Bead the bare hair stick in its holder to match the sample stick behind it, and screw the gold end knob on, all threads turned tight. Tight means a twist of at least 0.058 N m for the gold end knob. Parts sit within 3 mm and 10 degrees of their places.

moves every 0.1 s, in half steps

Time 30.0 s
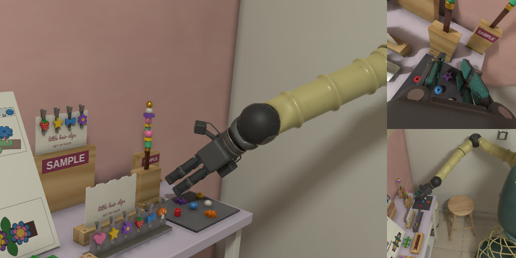C513 R503594508435570531543500590036e647503512

R500506500
hold
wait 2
R502506499
R502514499502498499500
R500520500
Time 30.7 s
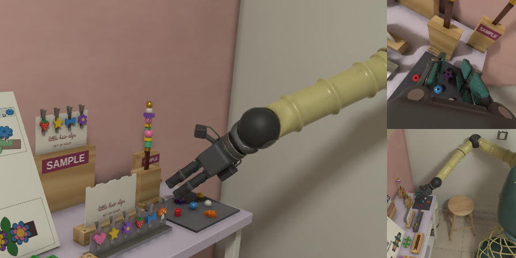C513 R503596508435570531543500590036e647505512

R499518498
R499514498
R500508500
hold
hold
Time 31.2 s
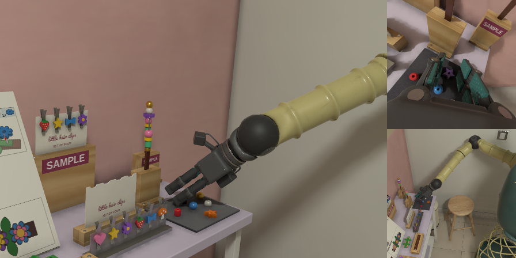C513 R503600508435570531542500591036e646507512

R499500498500500500487
hold
hold
hold
R500496500
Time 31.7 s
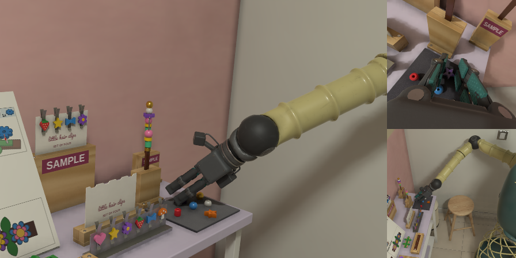C513 R503600508435570531542500591027e646507512

R500488500500500500494
R500474500
R499456498500506500500
R496438498500512500500
R494426497499522498500
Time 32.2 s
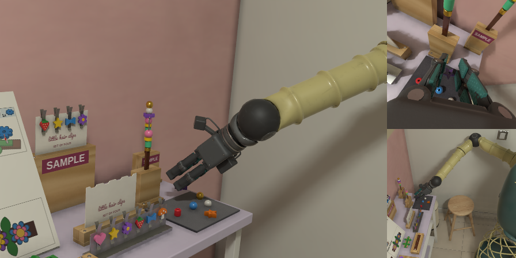C513 R502589508437570534548500588027e647502512

R490414499499530498500
R489406497500536500500
R489406497502536499500
R486412496502536499500
R484424496500536500500
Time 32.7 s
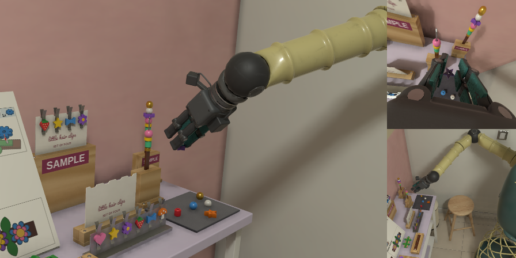C513 R499565507451570552573500569027e639488508

R482436497500538500500
R480444493502536499500
R466444490502526499500
R454446485502514499500
R449464484500506500500
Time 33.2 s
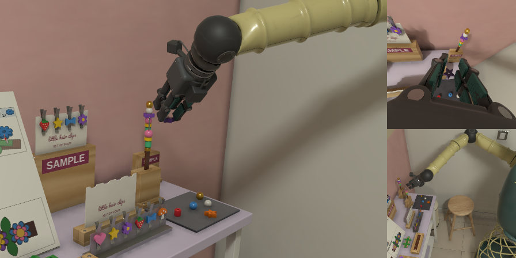C513 R491550505464570562586500550027e625480501

R450480485
R462494490
R478498494
R491500496
hold
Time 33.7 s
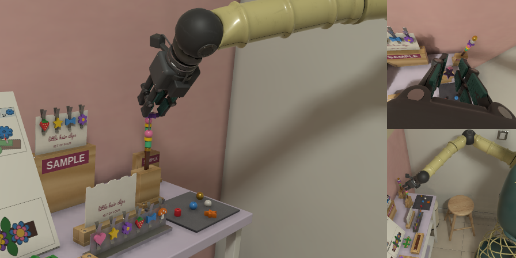C513 R484549503464570562587500550027e617480497

hold
R498500508
R495500519
R492502526
R492502526
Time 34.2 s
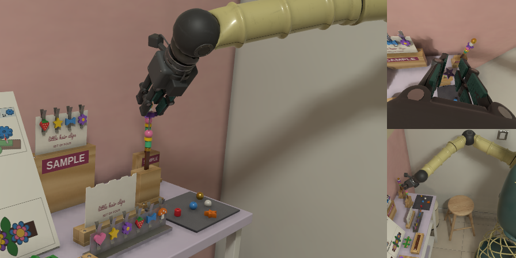C513 R482549507464570562587500550027e617481497

R495500519
R497500511
hold
R498502501
R500506500
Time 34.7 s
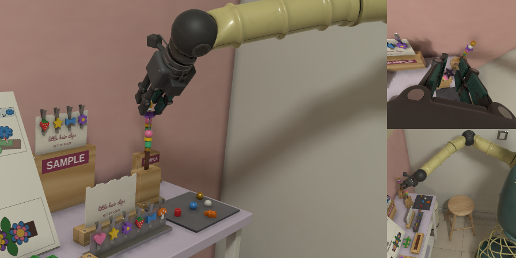C513 R482550509464570562587500550027e617482497

R500510500
R500516500
R500520500
R500526500
R500528500
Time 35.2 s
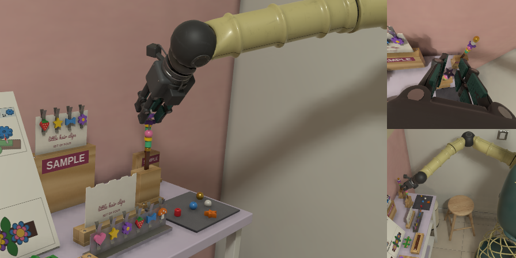C513 R482555509464570562587500550027e617484497

R500524500
R499514498
R499508498e501510502
Re501508502
hold
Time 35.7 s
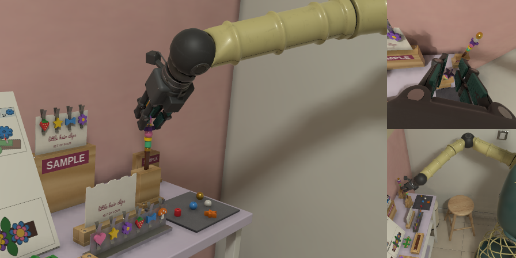C513 R482558509464570562587500550027e616487497

R500500500
R500500500500500500510
hold
hold
hold
R501498497
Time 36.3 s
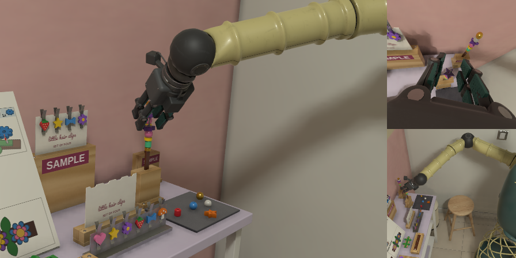C513 R482558509464570562587500550037e616487497

R506498490
R513496479
R526492457
R537492441500500500488
R553508444499498498500
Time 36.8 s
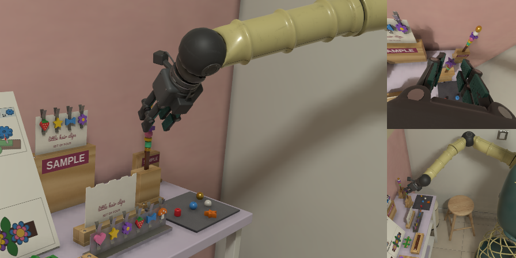C513 R487557501464569562586500550036e619484498

R565528460499496498500
R572550488499492498500
R572564509496490498500
R574572519496490498500
R572572520496490498500
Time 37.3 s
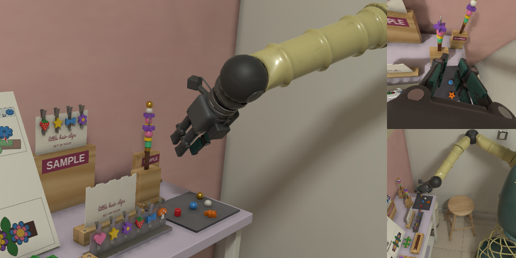C513 R505570498460571558583500556025e633488506

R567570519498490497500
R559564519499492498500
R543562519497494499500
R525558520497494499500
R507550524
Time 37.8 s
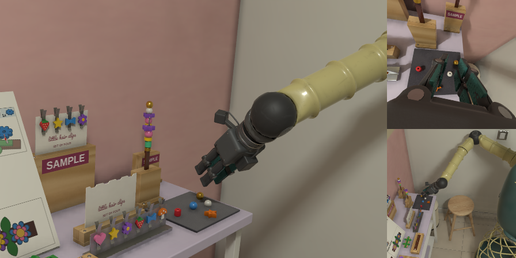C513 R519587503457572554578500562025e646496511

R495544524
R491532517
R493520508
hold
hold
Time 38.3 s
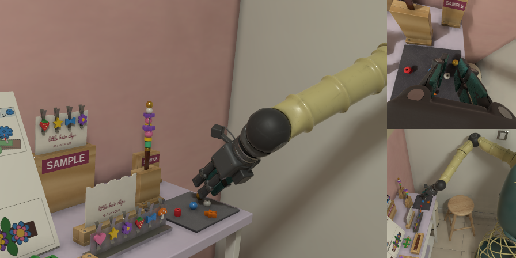C513 R518595507457573554578500562025e645501511

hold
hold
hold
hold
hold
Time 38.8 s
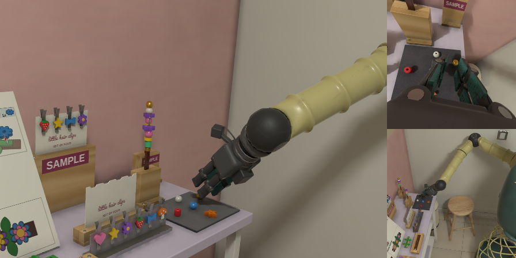C513 R518595507457572554578500563025e645501511

R496498500500498500500
R489496502500494500500
R482496501503486501500
R477496504504480502500
R473496504502478503500
